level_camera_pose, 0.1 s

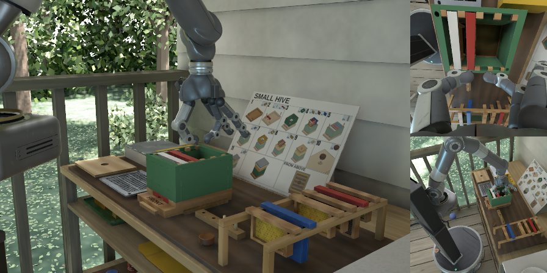R -9 259 1057, 0 100 0, 80 0 59, 18, tips 0 -22 158, 30 120 161, 0 20 161, -30 123 158. Base. Camera 445, 0 23 97, 100 0 0
R498565514500600500580500559018t500500500i500500500m500500500r500500500 B500500500

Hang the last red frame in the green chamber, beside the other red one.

R509566507501600500580500559018i500504496r500501499
